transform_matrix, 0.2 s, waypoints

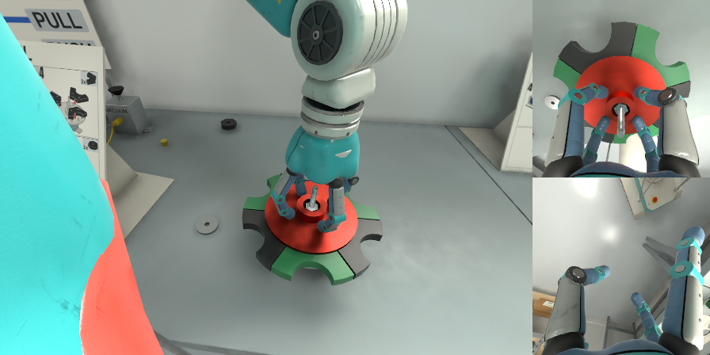R 281 -391 144, 1 0 -100, 94 33 0, 46, tips 0 -29 123, 93 0 111, 0 29 123, -96 0 109. L 323 192 89, 0 0 -100, 93 -37 0, 52, tips 0 32 123, 33 0 123, 0 -32 123, -32 0 123. Base. Head 50 42. Camera 130 64 340, 48 57 -66, 76 -64 0
right matrix: -0.330 0.944 0.007 0.281 0.944 0.330 -0.005 -0.391 -0.007 0.005 -1.000 0.144; gripper: 0.046; thumb: 0.000 -0.029 0.123; index: 0.093 0.000 0.111; middle: 0.000 0.029 0.123; ring: -0.096 0.000 0.109
left matrix: 0.366 0.931 -0.004 0.323 0.931 -0.366 0.000 0.192 -0.002 -0.004 -1.000 0.089; gripper: 0.052; thumb: 0.000 0.032 0.123; index: 0.033 0.000 0.123; middle: 0.000 -0.032 0.123; ring: -0.032 0.000 0.123
base: 0.000 0.000 0.000
head: 0.870 0.727

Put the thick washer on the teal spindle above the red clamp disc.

right matrix: -0.330 0.944 0.008 0.281 0.944 0.330 -0.005 -0.391 -0.007 0.005 -1.000 0.144; gripper: 0.045; thumb: 0.000 -0.030 0.123; index: 0.096 0.000 0.108; middle: 0.000 0.030 0.123
left matrix: 0.366 0.931 -0.004 0.323 0.931 -0.366 0.000 0.192 -0.002 -0.004 -1.000 0.109; index: 0.032 0.000 0.123; ring: -0.033 0.000 0.123
